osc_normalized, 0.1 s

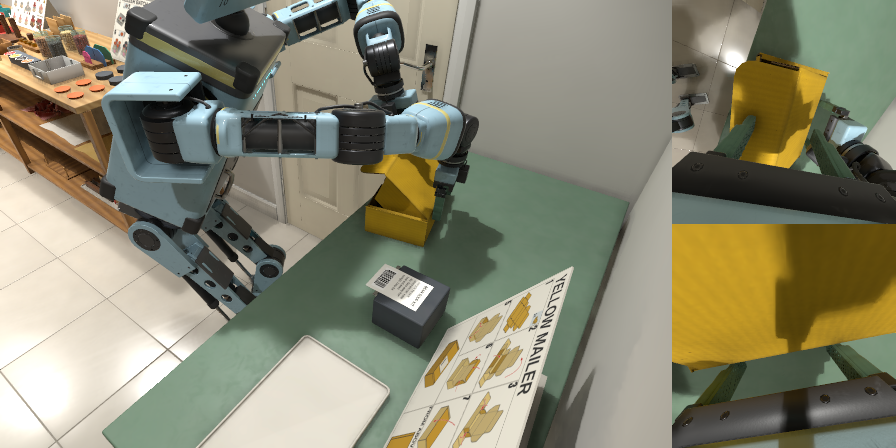R 608 -28 68, -1 0 -100, 30 95 -1, 110. L 493 53 193, 29 -8 -95, 91 -30 30, 77. Base. Camera 438 -924 715, -9 77 -64, 99 11 0

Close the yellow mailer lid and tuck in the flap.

[0.000, 0.000, 0.000, 0.000, 0.000, 0.000, -1.00, 0.001, -0.002, -0.035, -0.029, -0.080, 0.002, -0.19, 0.000, 0.000, 0.000]
